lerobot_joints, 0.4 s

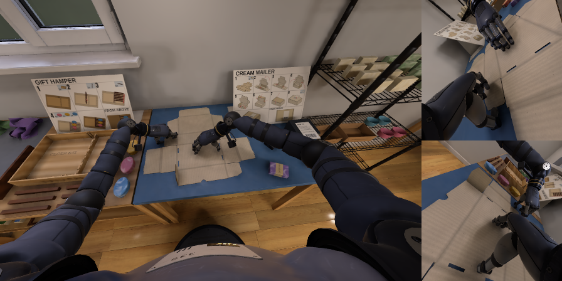R joints 56 27 -73 80 89 -57 -52, 520 -23 15, 3 3 -100, -3 100 3, 96, tips 14 -12 122, 21 106 124, 4 106 125, -13 107 122, -28 104 102. L joints 35 24 -23 68 72 -69 -74, 613 181 3, 20 -11 -97, -24 96 -16, 30, tips 16 -16 107, 16 -78 108, 6 -44 74, -10 -40 66, -22 -39 60. Torso joints 664. Base. Head -5 52. Camera 120 -8 609, 62 -5 -79, -9 -100 0
{"right_j1.pos": 56.1, "right_j2.pos": 26.9, "right_j3.pos": -73.0, "right_j4.pos": 80.3, "right_j5.pos": 89.1, "right_j6.pos": -57.1, "right_j7.pos": -51.7, "right_grip.pos": 100, "right_thumb_x.pos": 14.4, "right_thumb_y.pos": -12.4, "right_thumb_z.pos": 121.9, "right_index_x.pos": 21.1, "right_index_y.pos": 105.8, "right_index_z.pos": 124.2, "right_middle_x.pos": 4.1, "right_middle_y.pos": 106.5, "right_middle_z.pos": 125.1, "right_ring_x.pos": -12.5, "right_ring_y.pos": 106.7, "right_ring_z.pos": 121.6, "right_little_x.pos": -28.2, "right_little_y.pos": 104.4, "right_little_z.pos": 102.2, "left_j1.pos": 34.7, "left_j2.pos": 24.1, "left_j3.pos": -22.8, "left_j4.pos": 68.4, "left_j5.pos": 72.2, "left_j6.pos": -69.2, "left_j7.pos": -73.7, "left_grip.pos": 31, "left_thumb_x.pos": 15.7, "left_thumb_y.pos": -15.7, "left_thumb_z.pos": 107.0, "left_index_x.pos": 16.3, "left_index_y.pos": -77.6, "left_index_z.pos": 107.6, "left_middle_x.pos": 6.3, "left_middle_y.pos": -43.8, "left_middle_z.pos": 74.2, "left_ring_x.pos": -10.1, "left_ring_y.pos": -40.2, "left_ring_z.pos": 65.8, "left_little_x.pos": -21.6, "left_little_y.pos": -39.3, "left_little_z.pos": 59.7, "t1.pos": 664.4, "forward.pos": 0.0, "left.pos": 0.0, "turn_left.pos": 0.0, "pan.pos": -5.0, "tilt.pos": 52.1}

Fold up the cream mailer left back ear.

{"right_j1.pos": 55.1, "right_j2.pos": 25.6, "right_j3.pos": -74.1, "right_j4.pos": 77.3, "right_j5.pos": 88.8, "right_j6.pos": -57.1, "right_j7.pos": -52.7, "right_grip.pos": 92, "right_thumb_x.pos": 19.4, "right_thumb_y.pos": -8.0, "right_thumb_z.pos": 122.7, "right_index_x.pos": 21.1, "right_index_y.pos": 105.6, "right_index_z.pos": 124.3, "right_middle_x.pos": 3.0, "right_middle_y.pos": 108.7, "right_middle_z.pos": 126.0, "right_ring_x.pos": -12.6, "right_ring_y.pos": 106.7, "right_ring_z.pos": 121.6, "right_little_x.pos": -28.2, "right_little_y.pos": 104.3, "right_little_z.pos": 102.2, "left_j1.pos": 35.2, "left_j2.pos": 22.8, "left_j3.pos": -23.5, "left_j4.pos": 66.5, "left_j5.pos": 71.4, "left_j6.pos": -68.0, "left_j7.pos": -74.4, "left_grip.pos": 31, "left_thumb_x.pos": 15.8, "left_thumb_y.pos": -15.5, "left_thumb_z.pos": 106.9, "left_index_x.pos": 16.3, "left_index_y.pos": -77.8, "left_index_z.pos": 107.6, "left_middle_x.pos": 6.4, "left_middle_y.pos": -43.8, "left_middle_z.pos": 74.3, "left_ring_x.pos": -10.1, "left_ring_y.pos": -40.2, "left_ring_z.pos": 65.8, "left_little_x.pos": -21.3, "left_little_y.pos": -39.3, "left_little_z.pos": 59.7, "t1.pos": 663.1, "forward.pos": 0.0, "left.pos": 0.0, "turn_left.pos": 0.0, "pan.pos": -5.0, "tilt.pos": 52.1}
